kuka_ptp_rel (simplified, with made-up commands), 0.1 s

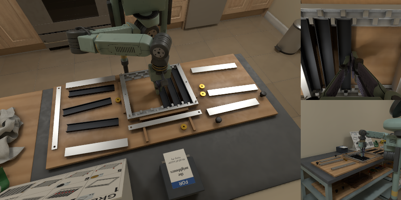R joints 71 104 -68 128 -66 99 62, 567 -21 921, 0 -1 -100, 0 -100 1, 3. Torso joints 583. Base. Camera 1026 -164 1556, -54 12 -84, 24 97 -1

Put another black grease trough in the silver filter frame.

PTP_REL {A1 -0.07, A2 0.03, A3 -0.01, A4 -0.16, A5 0.00, A6 0.04, A7 -0.07}
GRIP(16.1)
